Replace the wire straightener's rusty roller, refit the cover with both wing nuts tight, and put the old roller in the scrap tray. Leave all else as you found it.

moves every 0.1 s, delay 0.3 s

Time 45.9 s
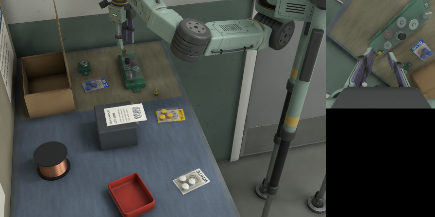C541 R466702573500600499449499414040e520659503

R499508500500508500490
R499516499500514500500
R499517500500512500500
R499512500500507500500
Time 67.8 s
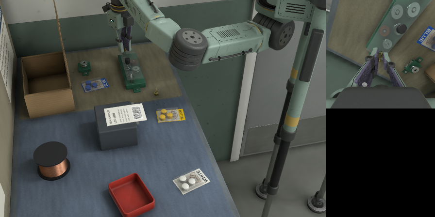C541 R466708573500600501432500427011e519666502

R500499499500437500497
R500499499500437500497e503488500
R500499499500437500497
R500499499500437501497e504486500
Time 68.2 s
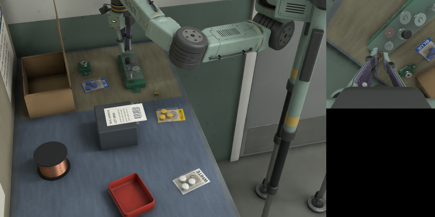C541 R466708573500600500470500405011e519664502

R500499500500438501497
R500499500500437500497e504485501
R500499500500437500497
R500499500499437501497e504484502
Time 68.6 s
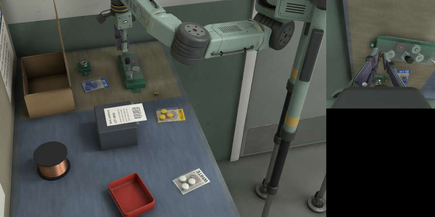C541 R466708573500600500555500416011e521659502

R500499500499436501497e505483502
R499499500500437501504
R499499500500437500500
R499499500500438500500e501496501
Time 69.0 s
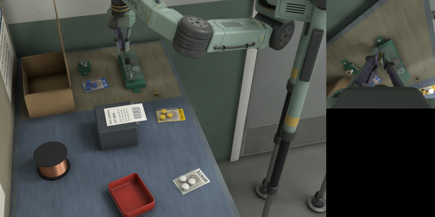C541 R466708573500600500600500490011e522653503

R499499500500437501500
R499499500500438501500e500502499
R499499499500438501500
R499499499500437500500
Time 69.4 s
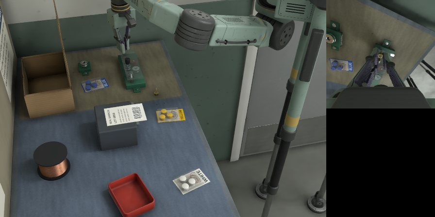C541 R466708573500600500570500572011e523650503

R499499499499437500500e499502500
R499499499499437500500
R499499499499438500500e499502500
R499499499499437501500
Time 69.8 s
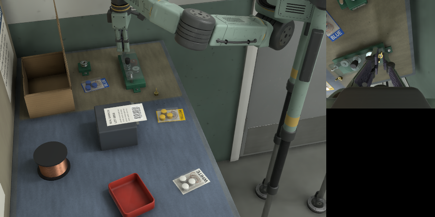C541 R466708573500600500478500597011e523650503

R499499499499436501500
R499499499500436501500e500502499
R500499499500437500500
R500499499500441500500
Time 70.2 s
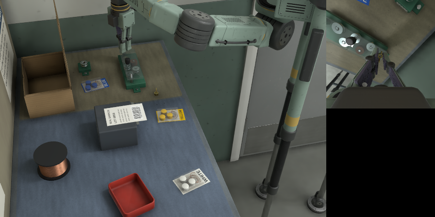C541 R466708573500600500416500554011e523649503

R500499499500462500500
hold
hold
hold
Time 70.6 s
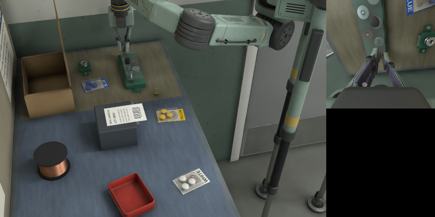C541 R466708573500600500404500474010e523649503

R500499499500525500533e499504499
R500499499500549500500
R500500499500561500500e495514498
R500500501500563500500
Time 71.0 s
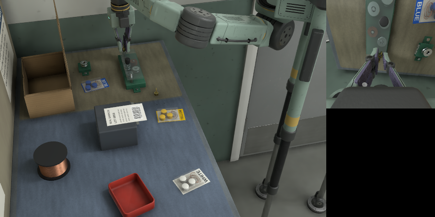C541 R466708573500600500404500471010e523649503

R500500501499563500500e495514500
R501500501499563500500
R500501500500563500500e496512500
R500500501500561499500
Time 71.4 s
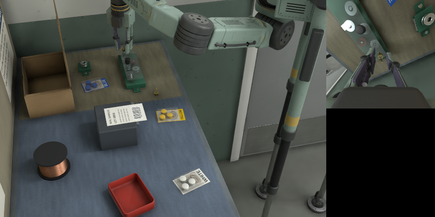C541 R466707573499600500421499561041e521656502

R500500500500562499500e497510500
R501500500500562500500
R501500499500562500500e498511499
R501500500500559500464
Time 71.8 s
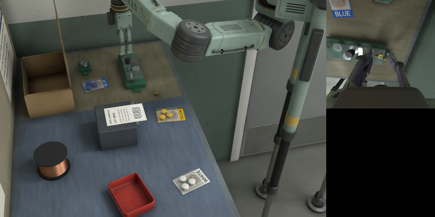C541 R466708573500600500498500600044e520661502

R500500501499541500500
R500501500499518500500e500500500
R500500500500506500500
hold
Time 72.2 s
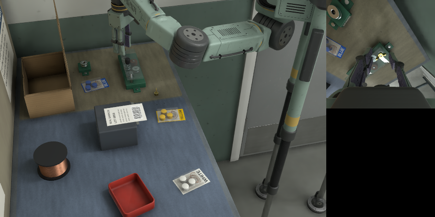C541 R466707573500600500565500576040e519665502

hold
hold
R499499500500486500500
R499499500500472500500
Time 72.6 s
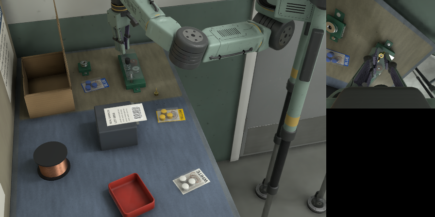C541 R466708573500600500572500570011e519665502

R500498500500465500497e502492500
R500498500500466500497
R500498499500479500497
R499499500500492500497
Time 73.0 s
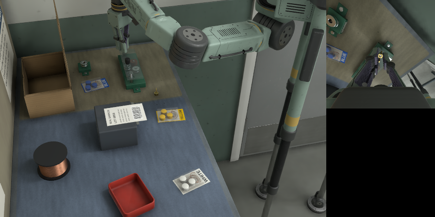C541 R466707573500600500552500585011e519663502

R499500500500499500497
R500500500500500500497
R500500500500500500497
R500500500500500500497
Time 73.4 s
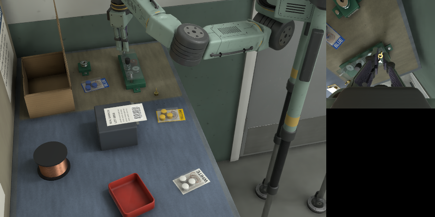C541 R466707573500600500529500596011e519662502

R500500500500500501504
hold
hold
R500490500
R498481499500497500500
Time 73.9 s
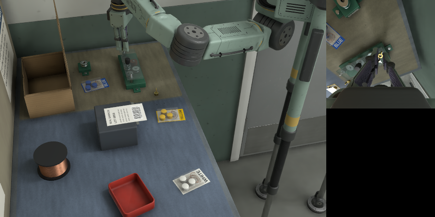C541 R466707573499600500529500596011e520662502

R493481497500482500500e500487505
R488490495500465500500e500486506
R484496494500454500500e500487506
R482499493500450500500e499490506
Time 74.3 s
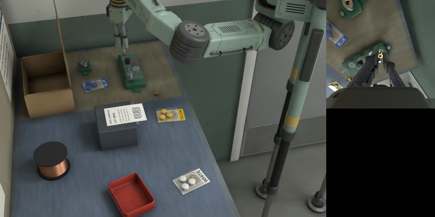C541 R464701572499600500513500599011e520659503

R482500493500448500500e498491507
R482500493500448501500e498493506
R482499493500448501500e498493507
R483502494500450501500e498494507
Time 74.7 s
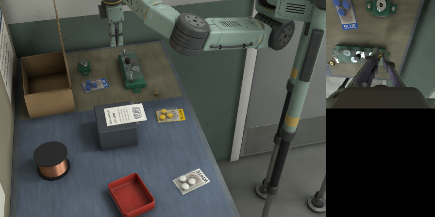C541 R458700570500600500453500588011e519655506

R485515495500457500500e497502504
R488528496500466500500e497509500
R493539496500480500500e496516497
R498540499500492501500e498518494
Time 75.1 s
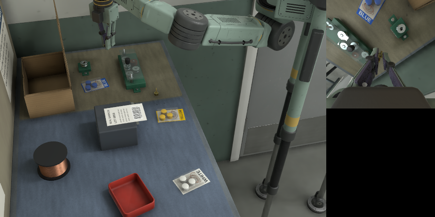C541 R450704567500600500405500532011e518653508

R500530500e499513495
R500519500
R500507500
hold
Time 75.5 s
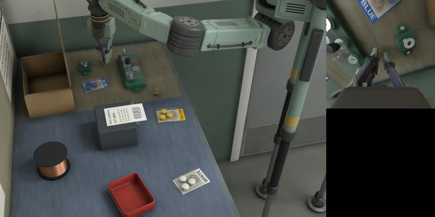C541 R449717567500600500402500520011e517660507

hold
R500500500500500500513
hold
hold
hold
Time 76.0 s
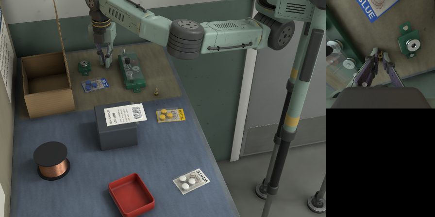C541 R449719567499600500402499520011e517660507

R500498500
R500485500
R500469499500501500500
R502455499500508501500e504478504
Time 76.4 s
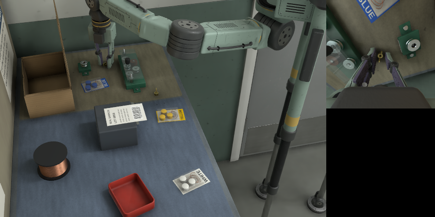C541 R449719567499600500402499520024e517660507

R504453499499518502510e507477502
R506467497499532504500e508487495
R508486495498545505500e509499487
R509500494496552506500e510505483
